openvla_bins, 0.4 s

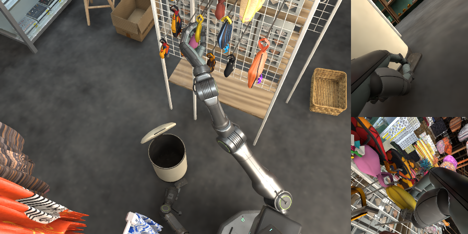R 93 -343 1174, 36 -93 6, -92 -35 17, 5, tips 18 45 148, 24 67 149, 5 68 148, -14 69 144, -32 66 130. L -1 551 2182, 10 17 98, -26 96 -14, 0, tips 39 -93 113, 34 -131 144, 6 -48 76, -11 -45 70, -26 -45 65. Camera 2194, -7 -45 -89

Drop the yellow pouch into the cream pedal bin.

103 164 123 125 125 129 0 128 128 128 128 128 128 128 128 128 128 128 128 128 128 128 128 128 128 128 128 128 0 128 128 128 128 128 128 128 128 128 128 128 128 128 128 128
